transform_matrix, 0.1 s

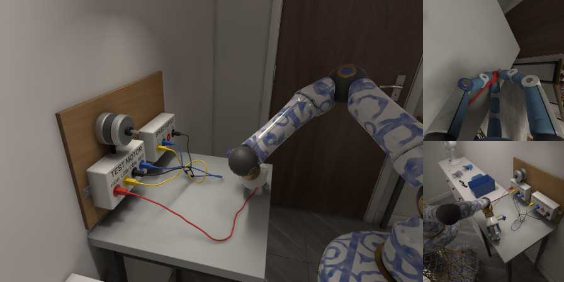R 486 -161 20, 12 -73 -67, -77 -50 40, 15, tips 0 -11 149, 18 10 147, -10 10 150. Camera 206 516 505, 52 -74 -43, -81 -58 2
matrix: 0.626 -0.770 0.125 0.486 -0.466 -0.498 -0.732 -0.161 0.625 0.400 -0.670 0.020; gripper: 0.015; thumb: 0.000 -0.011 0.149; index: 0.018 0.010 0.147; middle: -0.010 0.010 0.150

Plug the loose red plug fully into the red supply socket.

matrix: 0.631 -0.765 0.131 0.487 -0.460 -0.505 -0.730 -0.161 0.624 0.400 -0.671 0.030; gripper: 0.000; thumb: 0.000 -0.005 0.147; middle: 0.001 -0.004 0.142
